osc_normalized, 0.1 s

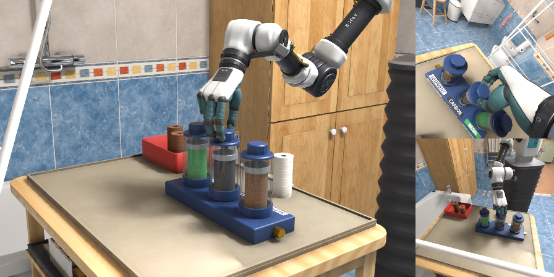R 538 -390 989, 0 0 -100, 100 -3 0, 31, tips 13 24 124, 23 70 125, 6 69 125, -10 41 57, -22 41 52. Base. Camera 1429 112 1244, -83 -50 -25, -52 85 0

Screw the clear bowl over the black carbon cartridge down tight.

[0.000, 0.000, 0.000, -0.003, -0.003, -0.331, 0.67, 0.004, 0.027, -0.009, 0.000, -0.013, -0.002, -0.001, -0.014, -0.005, 0.000, 0.000, 0.000, 0.000, 0.000, 0.000, 0.000, 0.000, 0.000]
